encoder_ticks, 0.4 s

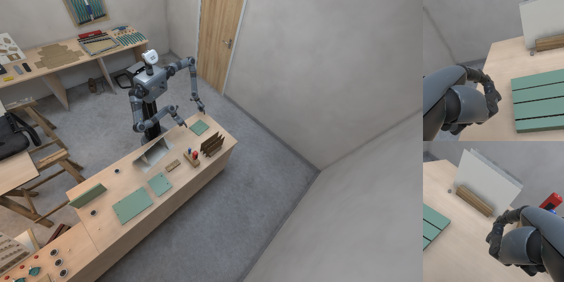R joints 35 46 -80 130 0 -87 102, 424 -25 187, 7 12 -99, 99 -13 6, 0, tips 35 77 95, 29 110 121, 6 40 65, -13 37 60. L joints 30 92 -88 112 -45 -23 159, 442 307 114, 15 -30 -94, -98 -19 -10, 0, tips 36 -77 95, 30 -110 121, 6 -40 65, -13 -38 59. Torso joints 758. Base. Camera 1153 -947 1700, -20 52 -83, 84 53 13
2446,2566,1140,3526,2045,1055,3214,0,35,77,95,29,110,121,6,40,65,-13,37,60,2384,3095,1044,3322,1535,1782,3856,0,36,-77,95,30,-110,121,6,-40,65,-13,-38,59,758,0,0,2048

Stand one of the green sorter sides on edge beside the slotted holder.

2408,2409,1015,3343,1843,1099,3326,0,35,77,95,29,109,121,6,40,65,-13,37,59,2365,3092,1035,3338,1519,1751,3861,0,35,-77,96,29,-109,121,6,-40,65,-13,-37,60,757,0,0,2048
